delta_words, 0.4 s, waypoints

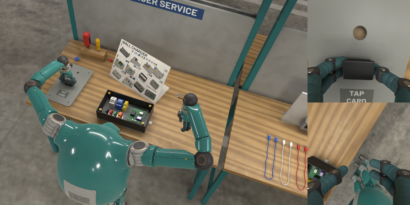R 275 1418 867, -1 100 1, 27 1 -96, 40, tips 0 -29 145, 12 27 146, -12 28 147. L -474 1708 1348, 1 100 1, 93 -1 -36, 43, tips 0 30 145, 12 -31 146, -12 -31 146. Base. Camera 1737, 6 81 58, 100 -8 0

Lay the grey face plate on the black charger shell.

R right 0 open 1t500500499i500500500m500500500 L up 23 ccw 1 close 15t500457477i500537485m500537485 B500500500
